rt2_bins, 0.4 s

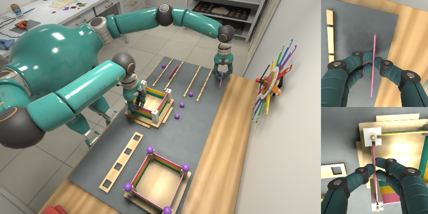R 456 18 105, 0 10 -99, -8 99 10, 0, tips 0 -7 145, 12 7 146, -12 8 146. L 695 448 45, 19 3 -98, 96 21 19, 0, tips 0 6 145, 12 -8 146, -12 -8 146. Camera 774 -295 651, -34 51 -79, 85 52 -3

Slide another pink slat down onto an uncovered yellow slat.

0 128 128 130 128 128 128 240 128 120 129 128 135 129 128 136 129 105 101 171 127 135 124 255 128 128 128 128 128 128 128 128 128
